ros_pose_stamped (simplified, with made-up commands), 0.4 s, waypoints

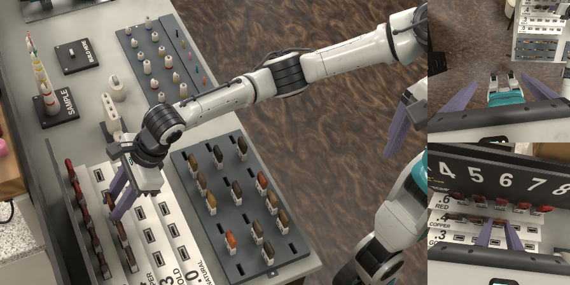R 689 -426 895, 49 -9 -87, -18 -98 0, 33. L 372 12 1297, 0 0 -100, 0 -100 0, 128. Camera 869 206 1991, -33 -48 -81, -83 56 1
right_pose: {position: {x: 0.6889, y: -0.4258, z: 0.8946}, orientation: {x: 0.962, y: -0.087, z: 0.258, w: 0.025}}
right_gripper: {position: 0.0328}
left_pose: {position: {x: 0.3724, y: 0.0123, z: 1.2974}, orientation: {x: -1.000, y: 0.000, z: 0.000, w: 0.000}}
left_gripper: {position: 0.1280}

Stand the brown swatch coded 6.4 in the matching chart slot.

right_pose: {position: {x: 0.6888, y: -0.4249, z: 0.8835}, orientation: {x: 0.962, y: -0.087, z: 0.258, w: 0.024}}
right_gripper: {position: 0.0228}
left_pose: {position: {x: 0.3723, y: 0.0122, z: 1.2974}, orientation: {x: -1.000, y: 0.000, z: 0.000, w: 0.000}}
